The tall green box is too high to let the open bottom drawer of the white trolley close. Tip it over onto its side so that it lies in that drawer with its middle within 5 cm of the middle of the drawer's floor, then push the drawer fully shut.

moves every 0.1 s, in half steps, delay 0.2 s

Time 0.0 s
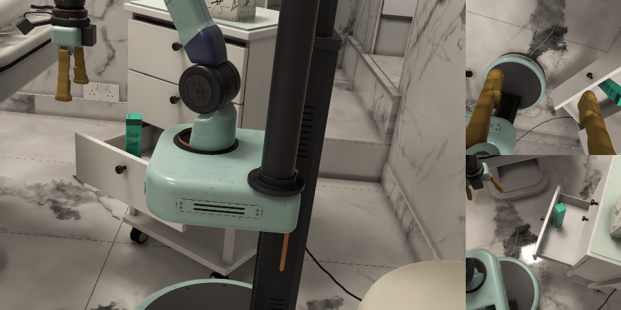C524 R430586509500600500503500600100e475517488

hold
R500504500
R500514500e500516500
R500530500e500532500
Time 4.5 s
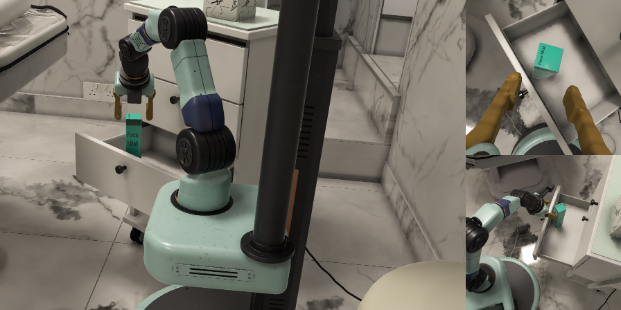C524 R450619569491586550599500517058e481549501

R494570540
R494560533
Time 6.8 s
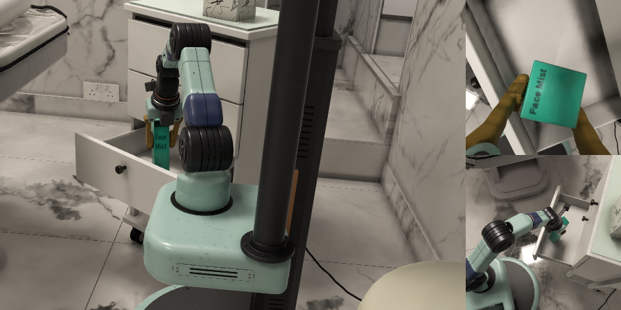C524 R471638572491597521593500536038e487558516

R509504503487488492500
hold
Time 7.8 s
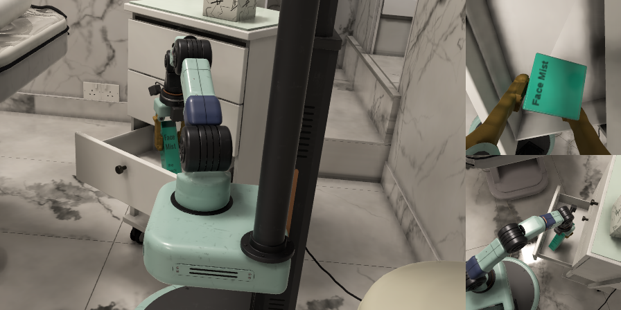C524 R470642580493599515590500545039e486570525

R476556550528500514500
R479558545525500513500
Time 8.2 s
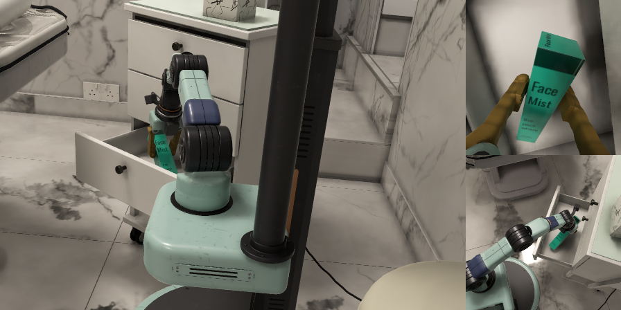C524 R464654591485594530589500545039e485579528

R492548520514500506500
R494540514508502504500
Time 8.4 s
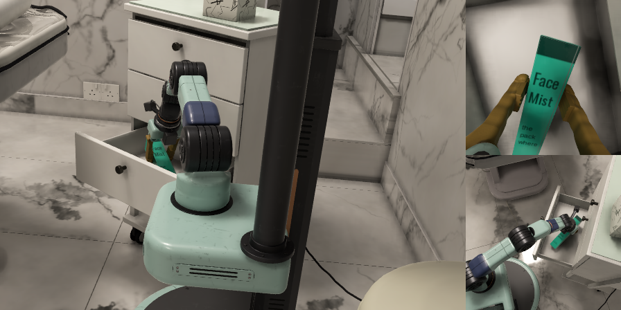C524 R462661595481590538589500545039e484582529

R494532508505500503500
R497524505
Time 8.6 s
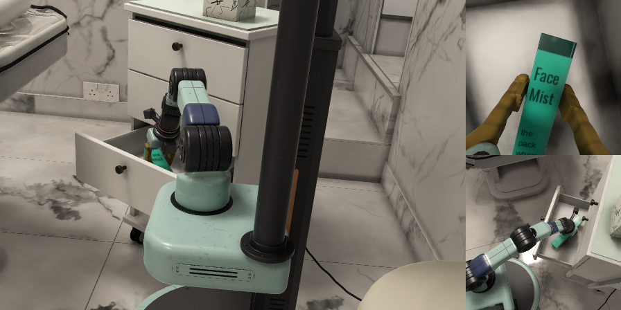C524 R462666596480589541590500544039e484586530

R499514503
hold
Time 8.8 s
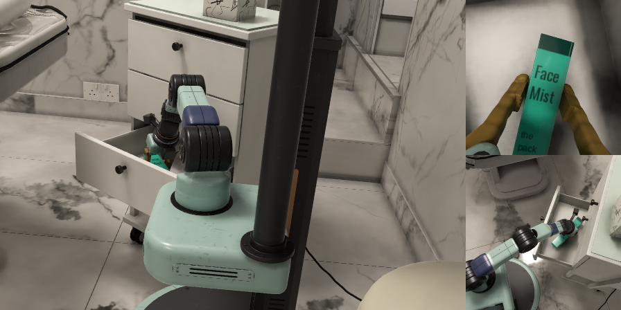C524 R461669597479589542589500545039e484589531

hold
R500504500500500500519
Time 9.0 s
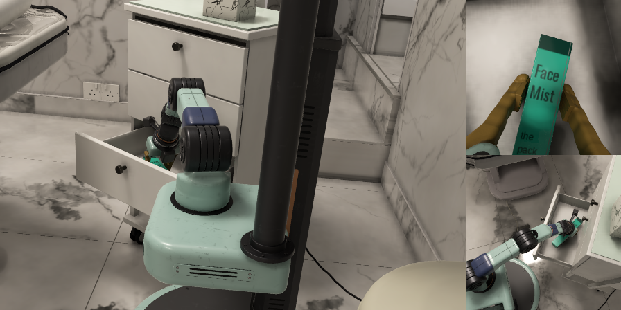C524 R462669597479588542589500545038e484589531

hold
hold
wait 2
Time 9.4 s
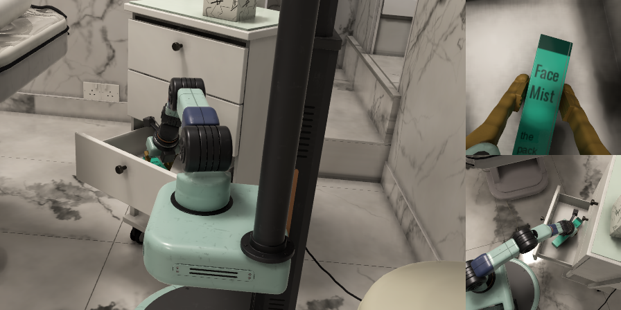C524 R462669597479588542589500545050e484589531

hold
R500496500
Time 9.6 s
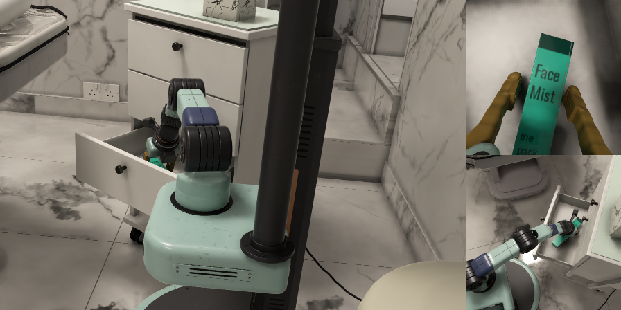C524 R461669597479588542589500545057e484589531

R499478498
R498454494
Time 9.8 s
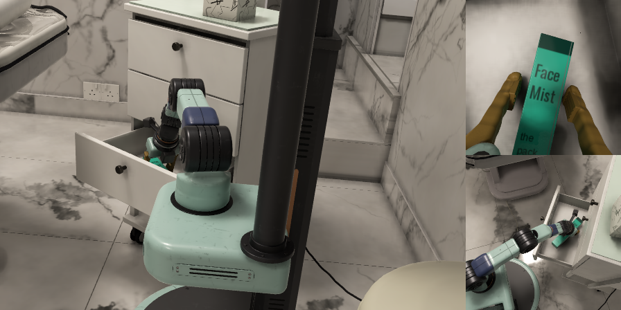C524 R461669597479588542589500545057e484589531

R492430488503502491500
R481414481505504482460
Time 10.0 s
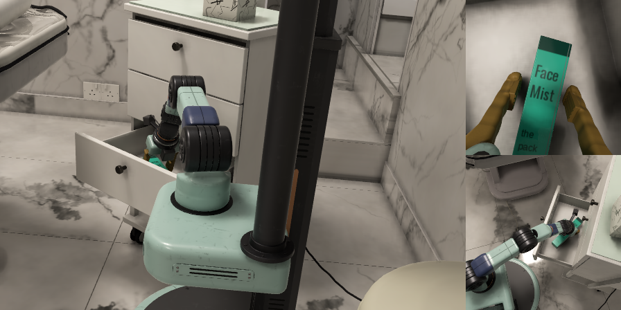C524 R461663596480588542590499545057e484585530

R466408473507504477460
R453412465511504475460
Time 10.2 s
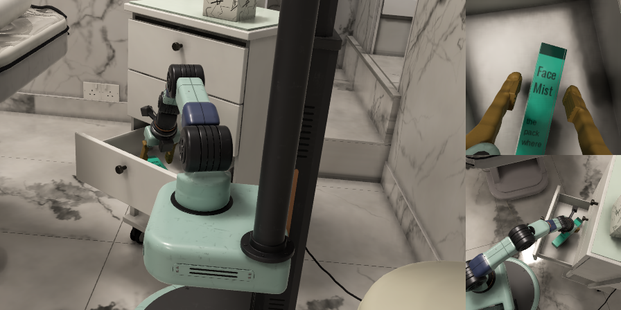C524 R460656595485589544590493544057e482577527

R439422455513506477500
R432434446516506478500
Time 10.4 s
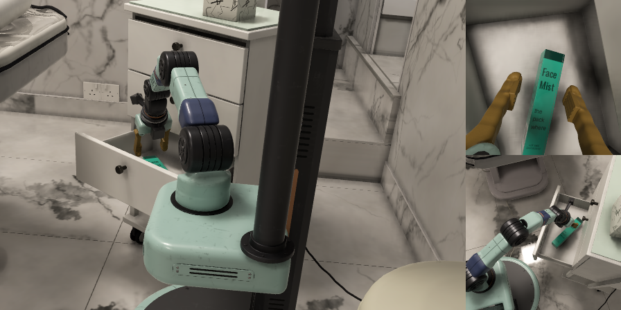C524 R455646591494588547589484542057e477571522

R427452437520504479461
R423472430522502478500
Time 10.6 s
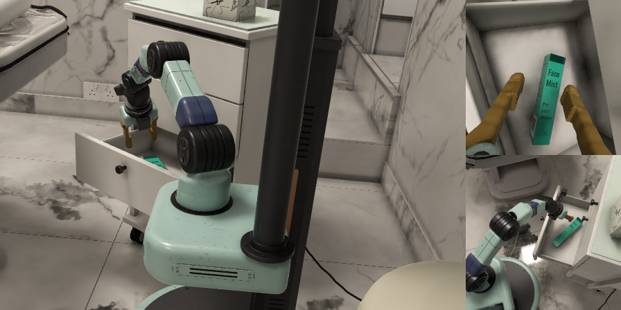C524 R448639585502585552589474539028e472566516

R425498425523502480500
R435524429524502484500
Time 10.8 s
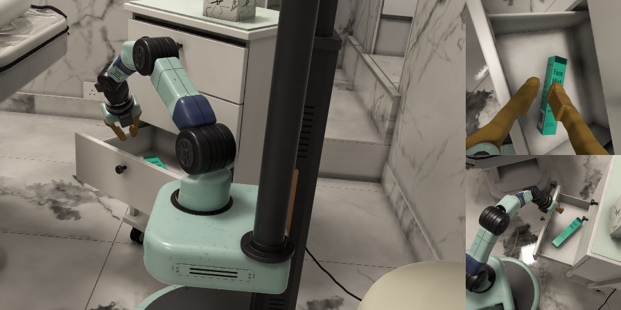C524 R440636578509580559586464536012e466565510

R452550444525500486500
R472566465525498486500
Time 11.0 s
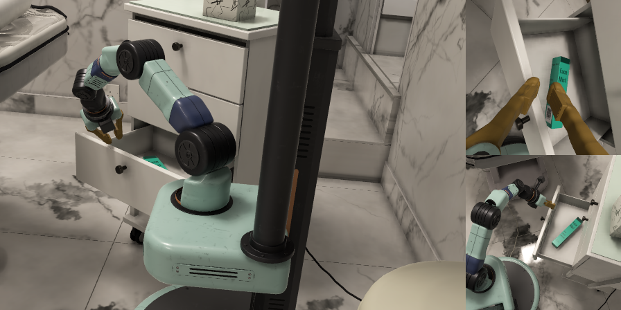C524 R432639569515572568584454530012e459568506

R492562490518498490500
R507548508511498494500
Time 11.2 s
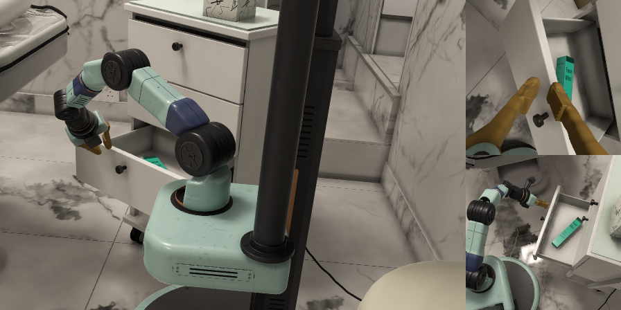C524 R429646566518565574581447526012e454574503

R518528522
R522512529502498499500
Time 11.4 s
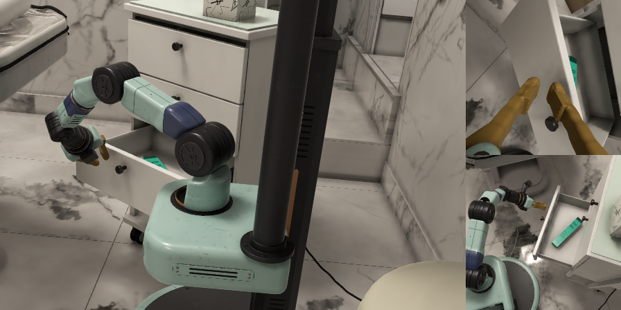C524 R431651568519562576580445525012e452579504

R525502532
R529500539
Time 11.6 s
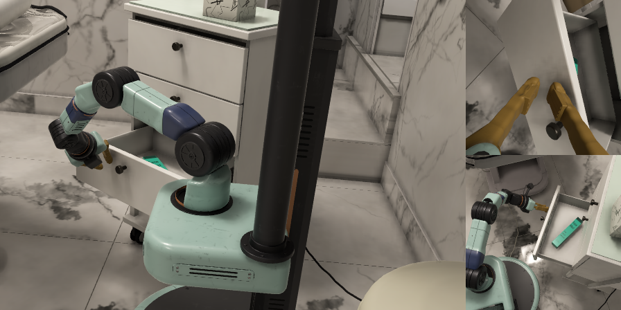C524 R432651570519562576579445525012e453580505

R536500547
R541500556
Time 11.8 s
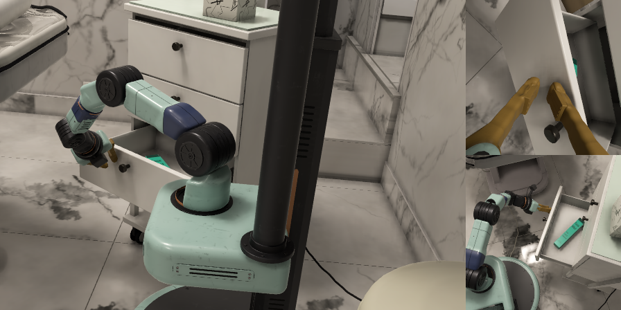C524 R436651575519562576579445525012e454579508

R545500561
R548500564
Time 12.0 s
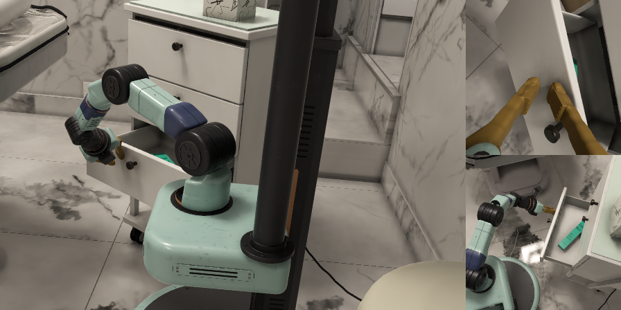C524 R440651580519562576579445525012e457579511

R550500564
R550498564
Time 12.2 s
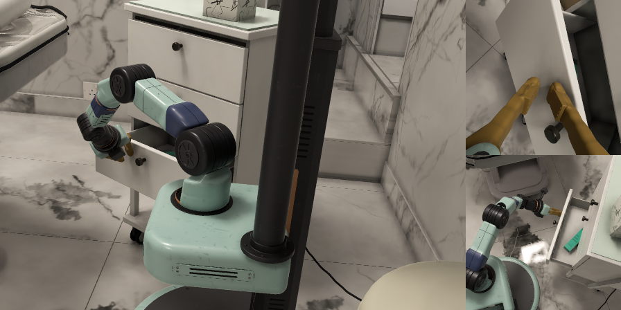C524 R446651588519562576579445525012e460580515

R548498562
R545498561
